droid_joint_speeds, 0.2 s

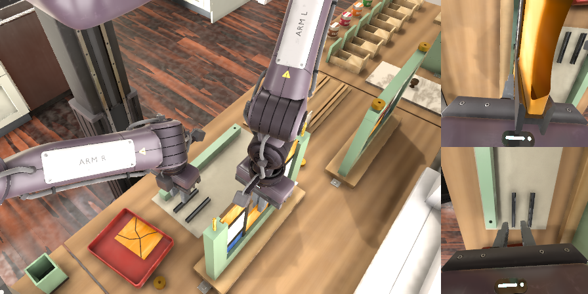R joints 34 31 -90 98 -58 -51 45, 265 -68 63, 4 1 -100, 99 11 4, 24. L joints 80 2 -127 73 -51 0 75, 446 10 118, 0 0 -100, -100 0 0, 3. Torso joints 946. Base. Camera 615 -325 766, -41 48 -77, 76 65 0

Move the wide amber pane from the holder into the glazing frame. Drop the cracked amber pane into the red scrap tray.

[-0.11, -0.20, 0.17, -0.24, -0.17, 0.04, 0.37, 0.78, 0.00, 0.00, 0.00, 0.00, 0.00, 0.00, 0.00, 1.00, 0.000, 0.000, 0.000, 0.00]
